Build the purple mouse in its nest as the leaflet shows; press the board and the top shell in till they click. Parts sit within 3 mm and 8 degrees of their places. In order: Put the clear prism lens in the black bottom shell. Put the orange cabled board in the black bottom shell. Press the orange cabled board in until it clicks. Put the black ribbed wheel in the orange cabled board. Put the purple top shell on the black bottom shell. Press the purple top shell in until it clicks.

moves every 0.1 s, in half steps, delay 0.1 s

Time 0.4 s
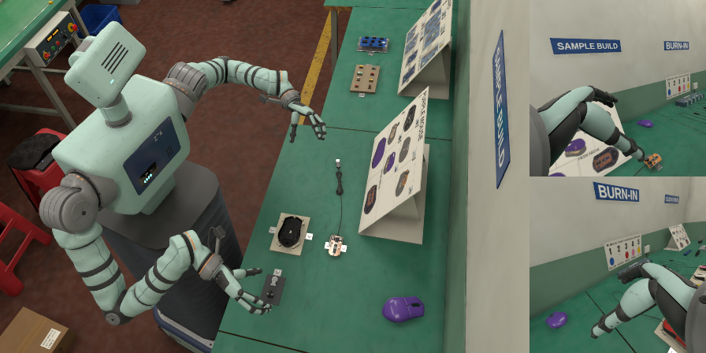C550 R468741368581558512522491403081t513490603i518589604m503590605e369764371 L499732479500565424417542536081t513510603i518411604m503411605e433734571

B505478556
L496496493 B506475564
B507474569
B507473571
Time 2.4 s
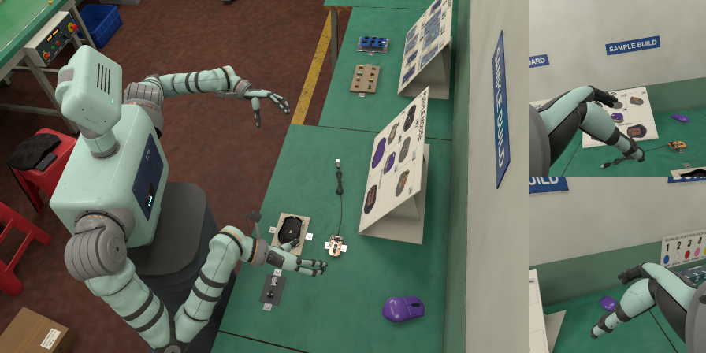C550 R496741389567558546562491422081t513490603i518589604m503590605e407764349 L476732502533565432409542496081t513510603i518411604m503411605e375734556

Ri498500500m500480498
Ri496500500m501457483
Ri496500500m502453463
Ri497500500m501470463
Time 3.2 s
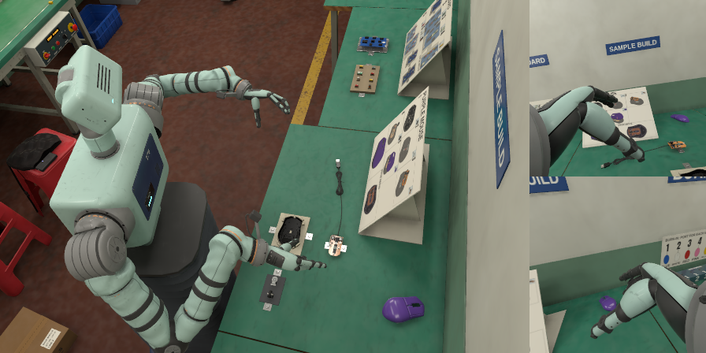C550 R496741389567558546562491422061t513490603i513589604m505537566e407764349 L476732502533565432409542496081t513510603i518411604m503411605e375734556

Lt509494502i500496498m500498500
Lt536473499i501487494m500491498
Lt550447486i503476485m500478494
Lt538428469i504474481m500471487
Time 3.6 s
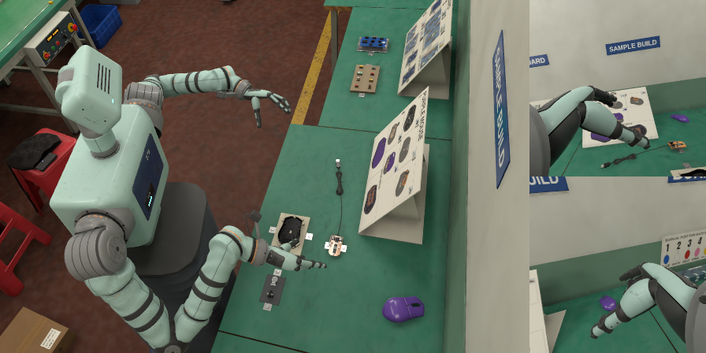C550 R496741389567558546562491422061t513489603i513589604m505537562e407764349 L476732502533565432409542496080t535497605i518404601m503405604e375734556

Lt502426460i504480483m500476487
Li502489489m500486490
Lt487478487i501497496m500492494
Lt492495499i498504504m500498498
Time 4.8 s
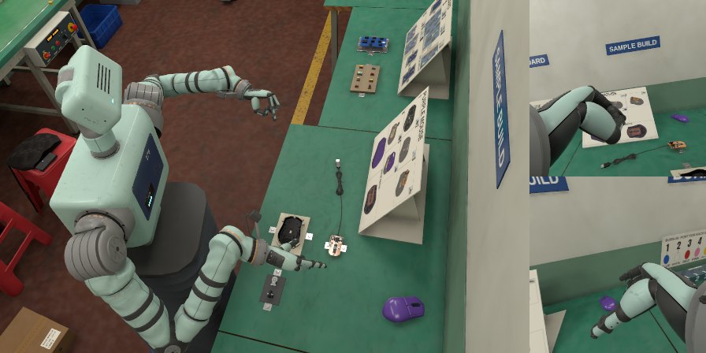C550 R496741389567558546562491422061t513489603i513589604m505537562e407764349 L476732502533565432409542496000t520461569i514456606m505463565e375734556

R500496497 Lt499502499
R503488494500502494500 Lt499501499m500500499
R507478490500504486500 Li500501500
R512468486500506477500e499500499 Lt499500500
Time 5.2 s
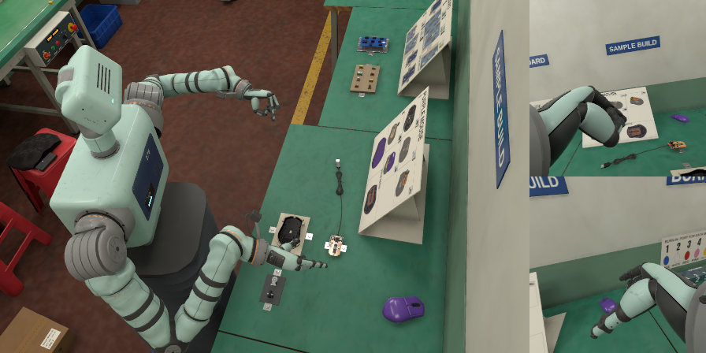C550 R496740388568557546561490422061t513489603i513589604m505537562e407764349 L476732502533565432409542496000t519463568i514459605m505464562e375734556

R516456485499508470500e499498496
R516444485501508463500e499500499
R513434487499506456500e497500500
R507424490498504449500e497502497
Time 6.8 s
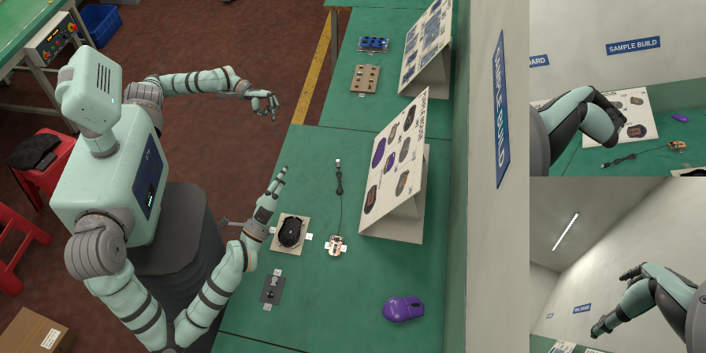C550 R480710424534510594546411493061t513489603i513589604m505537562e405764347 L476732502533565432409542496000t518462567i514460605m505464562e375734556

R450648554427460554500e509492486
R450656532424474562500e513490485
R453652506424490565500e514488483
R459638484427508562500e517486483
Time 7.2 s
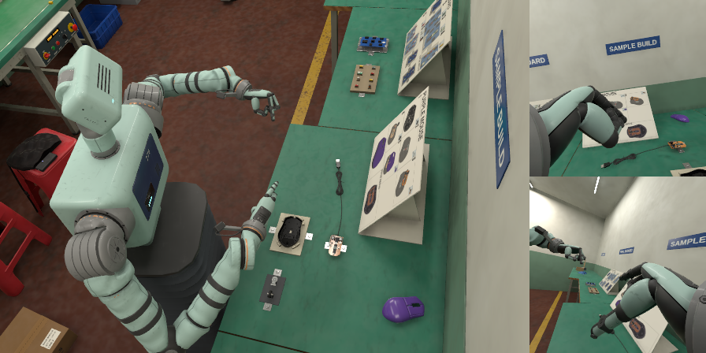C550 R468745434495564577571448548061t513489603i513589604m505537562e406763345 L476732502533565432409542496000t518462567i514460605m505464562e375734556

R468620464430524554500e519486485
R480600447434536544500e519488488
R490580438440546533500e517488489
R498562432445550520500e516488490
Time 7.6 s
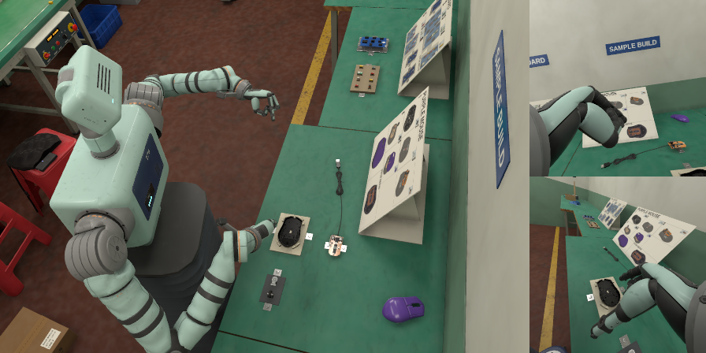C550 R462772424477588541591504542061t513489603i513589604m505537562e408761342 L476732502533565432409542496000t518462567i514460605m505464562e375734556

R505544431452552508500e514490492
R510528432458550499500e513492493
R511514437465546492500e511494495
R511504442472540488500e507494496
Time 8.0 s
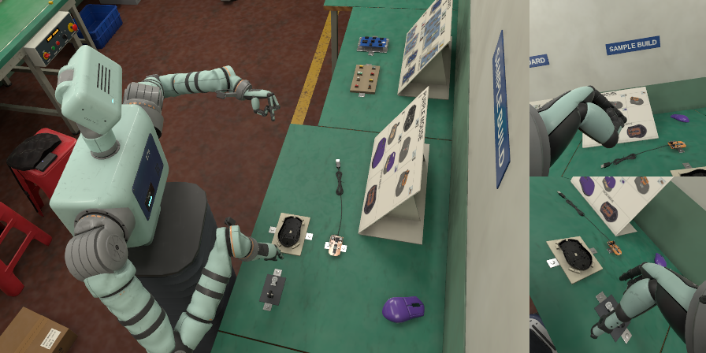C550 R464781408484597516599516501061t513489603i513589604m505537562e411759340 L476732502533565432409542496000t518462567i514460605m505464562e375734556

R511498451476534487500e506496497
R508494462482528487500e507496499
R506492472487520487500e504496499
R505494482492514491500e503498500
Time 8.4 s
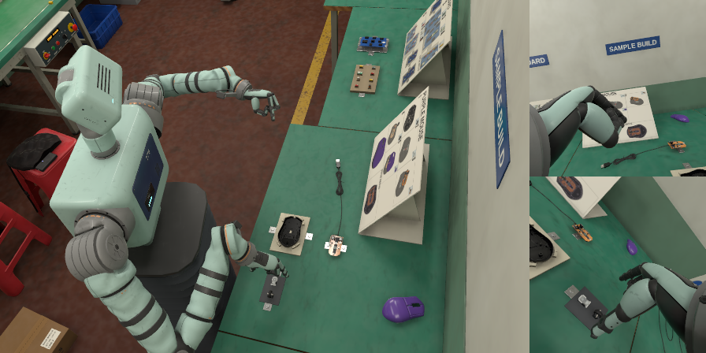C550 R467781398497600503597504475061t513489603i513589604m505537562e412758339 L476732502533565432409542496000t518462567i514460605m505464562e375734556

R502496490496508496500
R499496496
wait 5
R497496497
hold
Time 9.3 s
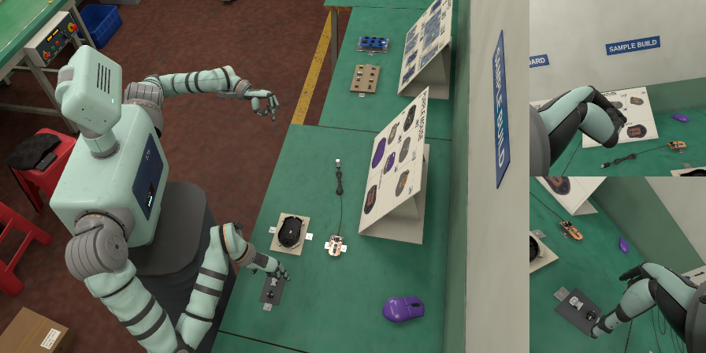C550 R468781396500600500596500471061t513489603i513589604m505537562e412758339 L476732502533565432409542496000t518462567i514460605m505464562e375734556

hold
R499500499t500501500i500499500 L503514480504510496500
R499502499t500506501i500494501 L509534461509522489500
R499504499t500509499i500489497 L512544452512528486500
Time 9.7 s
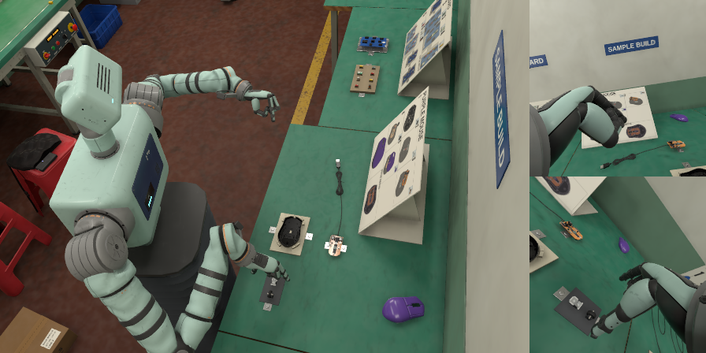C550 R467781396500600500596500471060t513490603i513588604m505537562e412758338 L476734500532565431410543499000t518462567i514460605m505464562e376735556

R499506499t500512494i500485489 L512546449512530486500
R499506499t500513488i500487487 L512546449512530486500
R497506497t500511488i500490490 L512544449513528487500e541540474
R497508497499500499500t500511492i500490496 L511544451513528487500
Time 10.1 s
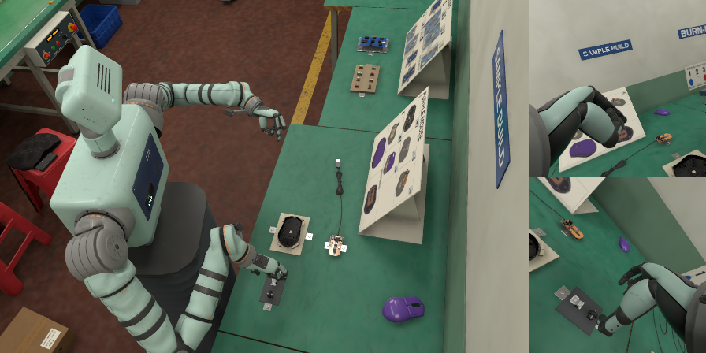C550 R467782396500600500596500471037t513504599i513571595m505537562e412757338 L479745490524568431417551522000t518462567i514460605m505464562e384742552

R499510499t501511496i501490499 L511546451512530486500
R499510499t501510499i501495500 L512546449512530486500
R497510500t500504499i500497500 L512546449513530487500
R497510500 L511544451513528487500
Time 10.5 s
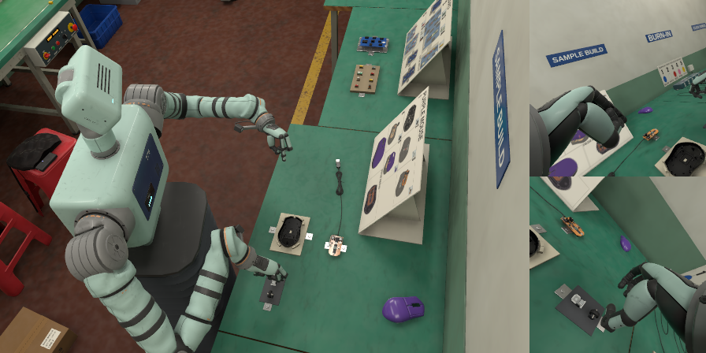C550 R467785396500600500596500470019t514517591i514560592m505537562e412757337 L482756479516572433430556544000t518462567i514460605m505464562e394750546

R499510499t500499500 L511544451512528486500
R499510499t500501500i500499500 L509546449512530486500
R499510499t501500500 L511548451512530486500
R497508500t500505499i501494498m500500499 L511550456513528487500
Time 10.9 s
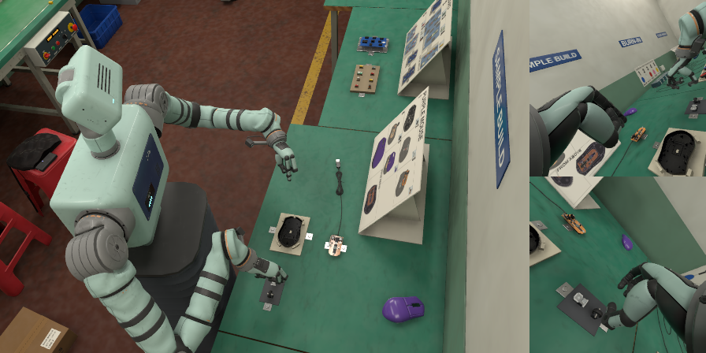C550 R468788396500600499596500471017t514518591i514559592m505537562e411757337 L485767468509577436448558563000t518462567i514460605m505464562e404755538

R497508500t500501500i500499500m501500500 L508554462513528487500
R497506500t500501500i500501500 L505558470512526486500
R497506500m500500501 L503558480510524487500
R499506499e506494494 L500548492507514493500
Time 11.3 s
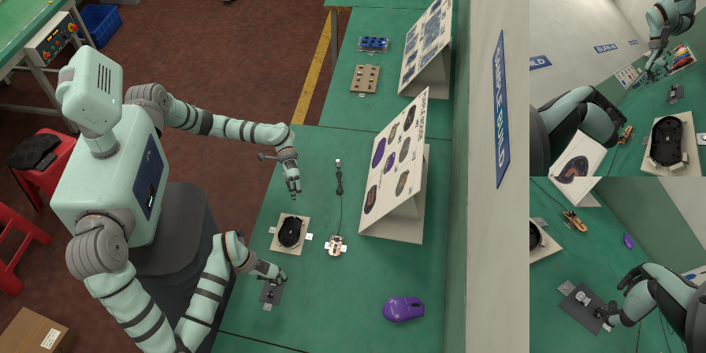C550 R467790396500600500596500471014t514520590i514557591m506537562e411757337 L487780460504581442469556577000t518462567i514460605m505464562e414758530

R499504499 L499536499
L497520500
hold
hold
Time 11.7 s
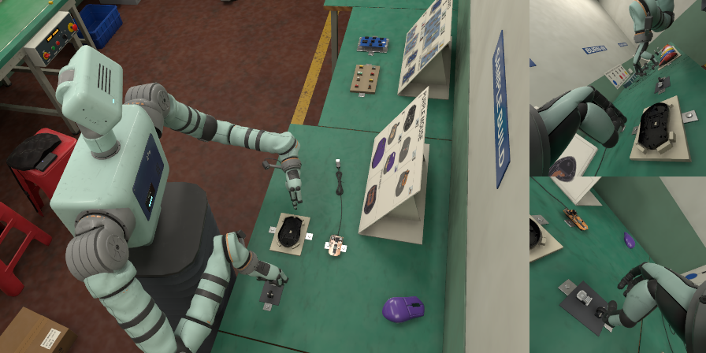C550 R467791396500600500596500470015t514520590i514559591m505537563e412756336 L487789458502583444476555580000t518462567i514460605m505464562e415759527

hold
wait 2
L499494499
hold
hold
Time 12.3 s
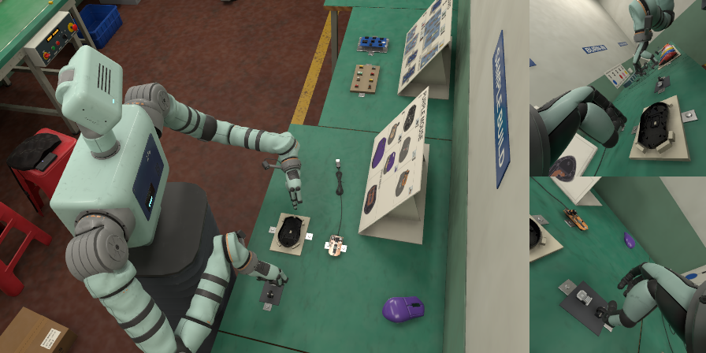C550 R467791396500600500596500471015t514520590i514559591m505537563e412756336 L487788458502583444476554580000t518462567i514460605m505464562e415759527

L497496500
hold
R499500501
R498510513500498500500
R500522523
R502532531500498500500
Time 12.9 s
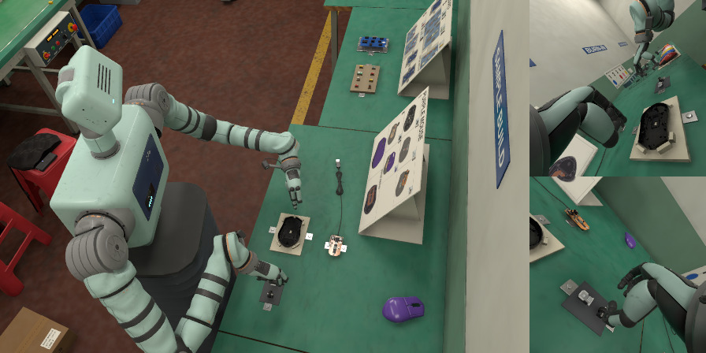C550 R467793397500600500596500471015t514520590i514559591m505537563e412757337 L487788458503583444476554580000t518462567i514460605m505464562e415759527

R502540534
R500538523500498500500
R498532510e508498503
R497522503
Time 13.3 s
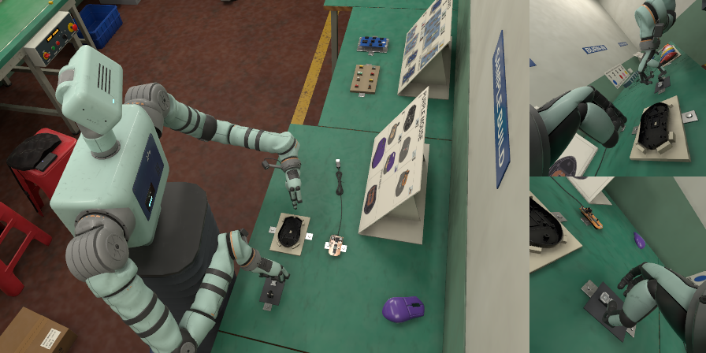C550 R468801403500600499596500472015t514520590i514559591m505537563e413759342 L487788459502583444476555580000t518462567i514460605m505464562e415759527

R499514499
R499506499
hold
R497498500
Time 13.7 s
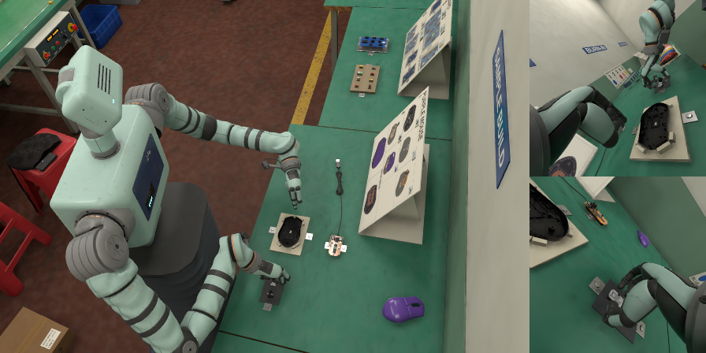C550 R468805404500600499596500473015t514520590i514559591m505537563e414759342 L487788458503583444476554580000t518462567i514460605m505464562e415759527

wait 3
Rt501505500i501495500
R500496500
Ri500495500
Ri500495500
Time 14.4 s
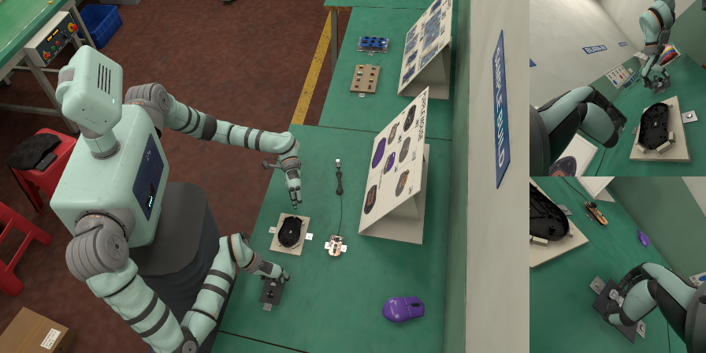C550 R468805404500600499596500473010t514523590i515555591m505537563e414759342 L487788459503583444476555580000t518462567i514460605m505464562e415759527

Rt500501500i500495500
Rt500502500i501495500
Rt500503500i501495500
Rt500499500i500499500
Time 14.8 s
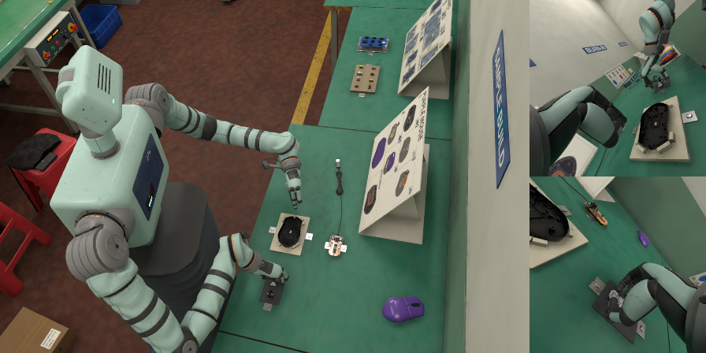C550 R468805404500600499596500473006t515525590i515550592m505537563e414759342 L487788459503583444476555580000t518462567i514460605m505464562e415759527

Rt500502498i500497498m500500498
Rt500503498m500500497
Rt501505498i501496498
Rm500500497
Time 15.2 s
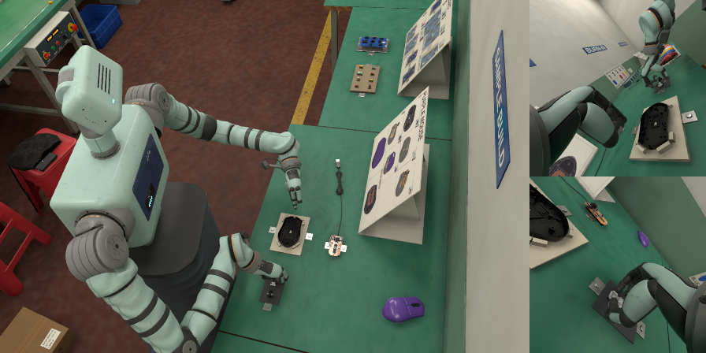C550 R468805404500600499596500473006t515525590i515550592m505537561e414759342 L487788459503583444476555580000t518462567i514460605m505464562e415759527

Rm500500497
hold
Rm500500497
hold
hold
